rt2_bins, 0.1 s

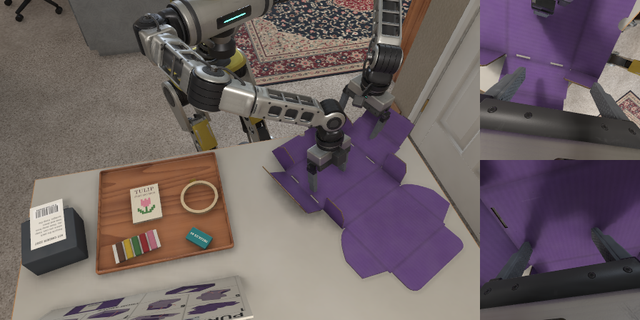R 559 -17 17, 22 0 -98, -1 100 0, 100. L 503 134 94, -4 -5 -100, -100 -1 4, 110. Base. Camera 858 -523 822, -49 35 -80, 59 80 -2

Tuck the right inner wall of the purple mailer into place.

0 128 128 128 128 128 128 22 136 128 129 128 122 128 0 128 128 128
